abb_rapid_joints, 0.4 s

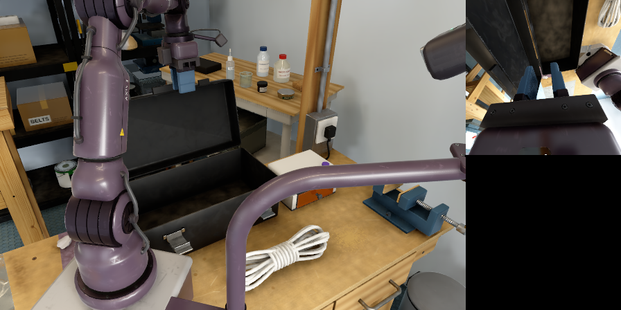R joints -6 20 0 83 -3 80 51, 414 29 362, -6 -6 -100, -70 -71 9, 26. Camera -333 -285 661, 82 21 -53, 25 -97 0
MoveAbsJ [-5.6,20.2,-0.2,83.4,-3.1,80.4,50.7], vmax, fine, tool0;
g_MoveTo 26.5;

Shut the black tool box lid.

MoveAbsJ [-9.7,33.4,4.2,60.8,-4.8,90.1,58.1], vmax, fine, tool0;
